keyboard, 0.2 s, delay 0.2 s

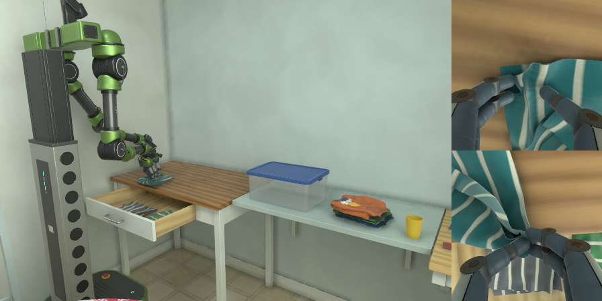R -469 549 1945, 18 95 27, 79 3 -61, 0, tips 0 -5 141, 12 7 144, -12 7 144. L -509 599 2205, 0 100 2, 81 1 -59, 32, tips 0 25 146, 12 -24 147, -12 -24 147. Base. Camera 1400, 0 20 98, 100 2 0

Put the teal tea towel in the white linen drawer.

L> a1 r7 w1 thumb 0 -2 0 middle 0 1 0
